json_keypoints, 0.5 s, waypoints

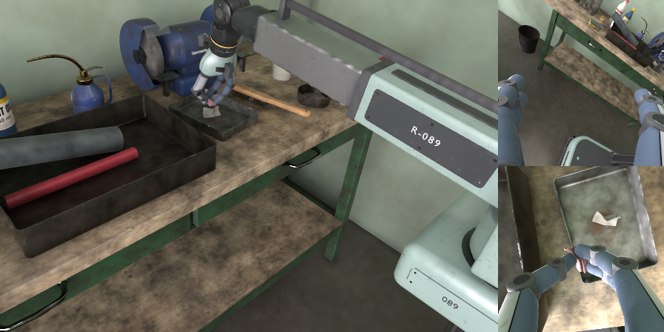R 56 -875 102, -5 -33 -94, -100 7 3, 4, tips 0 -14 145, 12 1 147, -12 14 145. L 614 7 242, 8 -87 -48, -85 -31 42, 126, tips 0 75 145, 12 -74 147, -12 -74 147. Camera 641 -160 581, -58 -56 -59, -73 68 7
{"right": {"points": [61.4, -835.8, 214.8, 67.8, -875.8, 101.2, 43.6, -874.1, 101.8], "thumb": [0.0, -13.6, 144.7], "index": [11.5, 1.3, 146.6], "middle": [-11.5, 14.2, 144.9]}, "left": {"points": [604.4, 111.4, 299.6, 551.4, -15.7, 272.2, 676.2, 29.2, 211.1], "thumb": [0.0, 75.2, 145.4], "index": [11.5, -74.1, 146.5], "middle": [-11.5, -74.1, 146.5]}}

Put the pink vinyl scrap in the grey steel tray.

{"right": {"points": [16.2, -845.9, 140.8, 18.3, -887.8, 27.9, -1.7, -886.6, 28.9], "thumb": [0.0, -8.8, 142.7], "index": [11.5, -5.0, 143.6], "middle": [-11.5, 13.5, 144.8]}}
